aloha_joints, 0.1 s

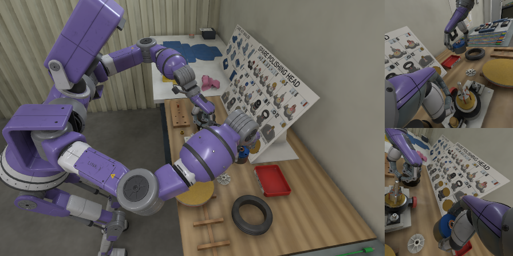R joints 115 45 -64 74 91 -75 -18, 639 -216 154, 0 0 -100, 71 70 0, 51, tips 15 10 124, 24 76 126, 6 76 126, -10 43 55. L joints 131 34 -97 102 81 -51 47, 546 -19 115, -10 -19 -98, -85 53 -1, 0, tips 17 -37 106, 19 -52 108, 7 -44 67, -10 -42 60. Torso joints 365. Base. Camera 369 -699 703, 15 75 -65, 98 -17 3
[2.285, 0.587, -1.686, 1.785, 1.417, -0.891, 0.812, 0.00, 0.017, -0.037, 0.106, 0.019, -0.052, 0.108, 0.007, -0.044, 0.067, -0.010, -0.042, 0.060, 2.008, 0.784, -1.110, 1.291, 1.583, -1.302, -0.314, 0.53, 0.015, 0.010, 0.124, 0.024, 0.076, 0.126, 0.006, 0.076, 0.126, -0.010, 0.043, 0.055, 0.365, 0.000, 0.000, 0.000]

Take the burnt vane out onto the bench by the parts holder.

[2.255, 0.736, -1.632, 1.819, 1.595, -0.887, 0.478, 0.00, 0.018, -0.040, 0.105, 0.020, -0.049, 0.106, 0.006, -0.044, 0.067, -0.010, -0.042, 0.060, 2.011, 0.784, -1.110, 1.292, 1.583, -1.304, -0.312, 0.38, 0.016, 0.028, 0.122, 0.023, 0.067, 0.124, 0.006, 0.067, 0.123, -0.010, 0.043, 0.055, 0.365, 0.000, 0.000, 0.000]
